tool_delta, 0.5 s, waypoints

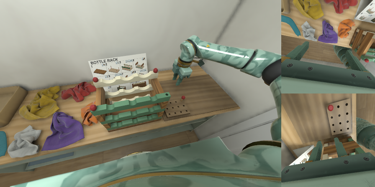R 220 414 413, 0 100 0, 20 1 -98, 37. L -530 178 242, 0 100 0, 98 0 20, 110. Base. Camera 648, 0 80 61, 100 0 0

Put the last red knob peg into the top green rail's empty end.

R593532620500500500500 L500500500 B500500500
